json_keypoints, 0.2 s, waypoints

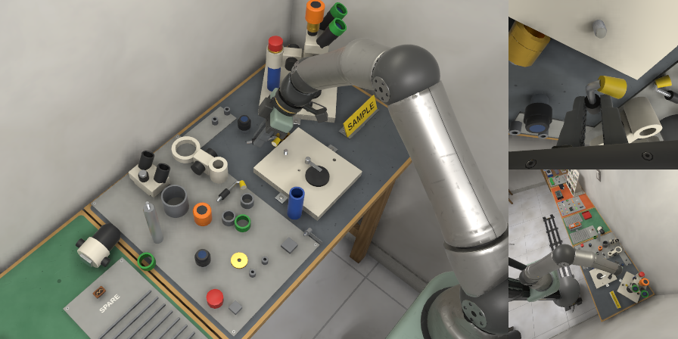R 645 -103 54, 28 38 -88, -65 75 12, 15. Base. Camera 113 512 1118, 37 -42 -83, -74 -67 1
{"arm": {"points": [611.4, -149.3, 159.7, 656.2, -116.2, 52.0, 633.7, -90.3, 56.2]}, "base": [0.0, 0.0, 0.000]}

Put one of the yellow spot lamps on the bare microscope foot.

{"arm": {"points": [605.2, -152.7, 180.3, 622.5, -130.6, 63.2, 611.5, -114.1, 66.4]}, "base": [0.0, 0.1, 0.000]}
